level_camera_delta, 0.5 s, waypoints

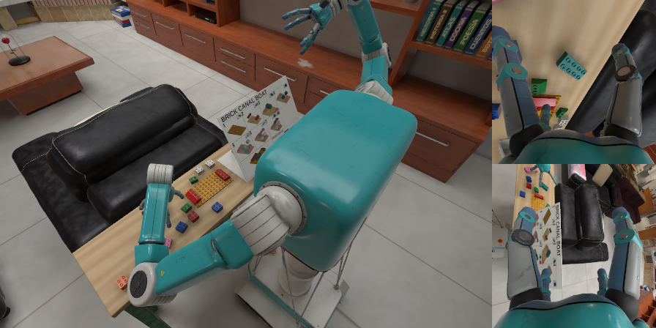R 161 354 912, -81 54 -21, -24 0 97, 126, tips 0 -73 123, 72 0 123, 0 72 123, -72 0 123. L -316 778 523, -26 94 20, -89 -16 -42, 126, tips 0 72 123, 95 0 110, 0 -72 124, -95 0 110. Base. Camera 858, -1 74 67, 100 2 0

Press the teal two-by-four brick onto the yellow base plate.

R500500500r500500500 L486537514490501478467t500484500i502500498m500522500r499500499 B500500500
